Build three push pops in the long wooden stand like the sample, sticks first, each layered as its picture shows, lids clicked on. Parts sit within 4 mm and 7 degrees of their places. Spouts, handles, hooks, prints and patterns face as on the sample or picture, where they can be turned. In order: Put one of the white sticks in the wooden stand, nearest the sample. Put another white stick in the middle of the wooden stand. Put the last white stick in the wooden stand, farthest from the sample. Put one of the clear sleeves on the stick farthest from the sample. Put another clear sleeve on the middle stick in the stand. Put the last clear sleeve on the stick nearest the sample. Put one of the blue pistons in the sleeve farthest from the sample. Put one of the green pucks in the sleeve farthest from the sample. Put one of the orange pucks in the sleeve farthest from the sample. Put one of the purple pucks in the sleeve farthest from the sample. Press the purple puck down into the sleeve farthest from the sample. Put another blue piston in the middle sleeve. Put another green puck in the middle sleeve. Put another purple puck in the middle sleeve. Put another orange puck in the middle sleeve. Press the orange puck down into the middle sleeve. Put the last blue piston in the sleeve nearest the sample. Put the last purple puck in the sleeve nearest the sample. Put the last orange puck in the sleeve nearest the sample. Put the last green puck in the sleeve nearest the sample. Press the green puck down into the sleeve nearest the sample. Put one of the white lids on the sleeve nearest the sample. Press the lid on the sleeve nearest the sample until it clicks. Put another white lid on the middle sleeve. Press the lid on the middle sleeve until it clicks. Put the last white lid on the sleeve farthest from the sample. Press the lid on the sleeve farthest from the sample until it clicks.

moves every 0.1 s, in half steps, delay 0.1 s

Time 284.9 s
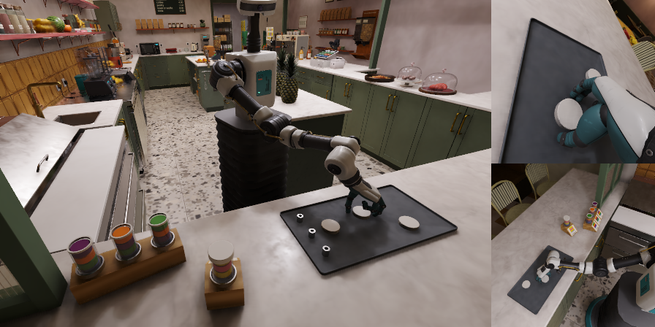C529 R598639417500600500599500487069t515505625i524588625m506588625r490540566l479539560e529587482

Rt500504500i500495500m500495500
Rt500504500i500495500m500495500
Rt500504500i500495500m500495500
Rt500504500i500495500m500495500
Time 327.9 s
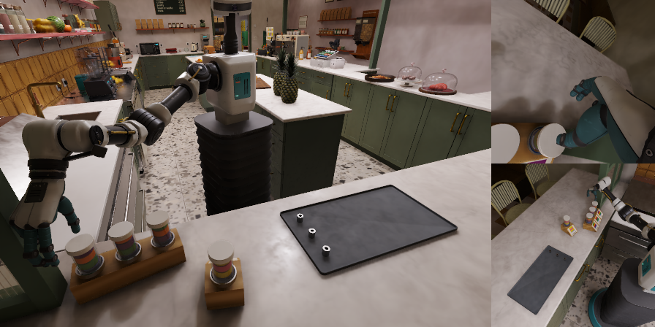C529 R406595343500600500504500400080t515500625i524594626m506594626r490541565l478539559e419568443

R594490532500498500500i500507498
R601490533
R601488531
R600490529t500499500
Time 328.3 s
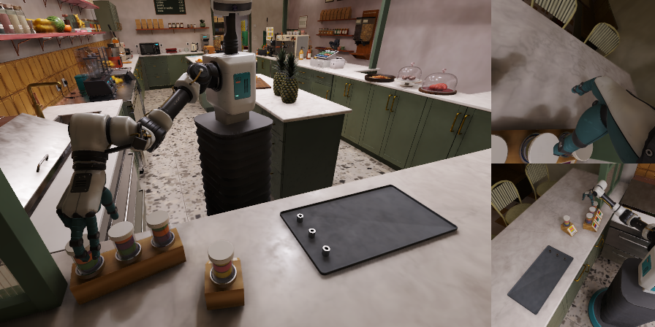C529 R426594349499600500505500400096t515488623i523601626m506607625r490541565l478539559e418576447

R600490529502498499500
R601488531
R603486529500498500500
R603490529500498500500
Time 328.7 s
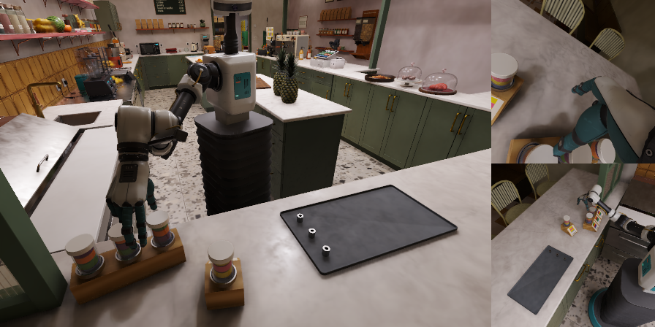C529 R447592355500600500506500400096t515487623i523601626m506607625r490541565l478539559e428583447

R601492531
R600494529500498500500
R594496529
R576498523
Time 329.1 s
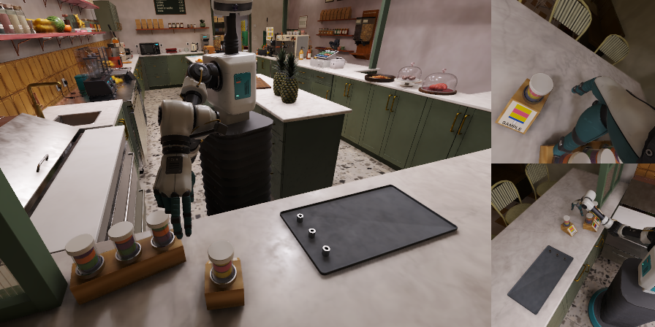C529 R469591360500600500507500400096t515488623i523601626m506607625r490541565l478539559e446589446

R553502518
R525500510
R508498506
hold
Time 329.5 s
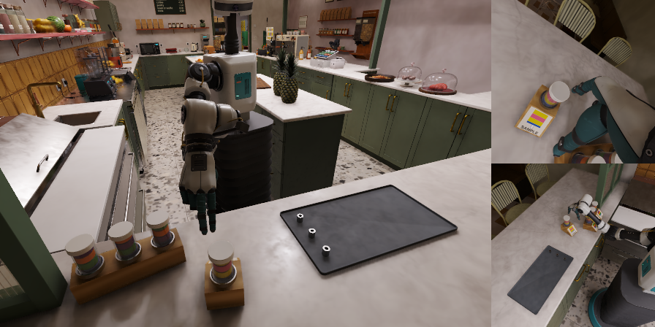C529 R479592363500600500507500400096t515488623i523601626m506607625r490541565l478539559e457592448

hold
hold
hold
hold
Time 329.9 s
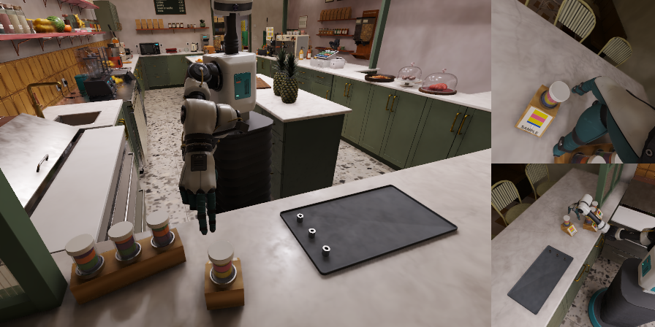C529 R479592363500600500507500400096t515488623i523601626m506607625r490541565l478539559e457592448

hold
hold
hold
hold
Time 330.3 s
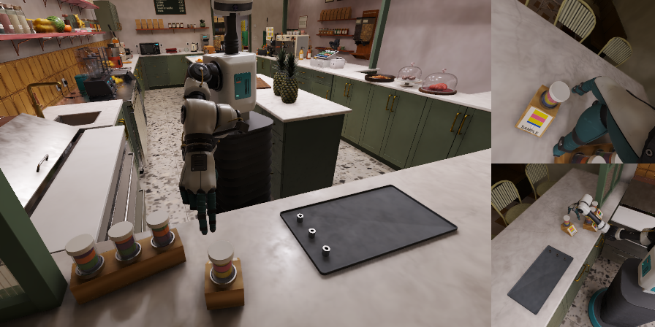C529 R479592363500600500507500400096t515488623i523601626m506607625r490541565l478539559e457592448

hold
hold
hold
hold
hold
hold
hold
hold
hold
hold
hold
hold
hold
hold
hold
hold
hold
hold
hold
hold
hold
R500496503
done
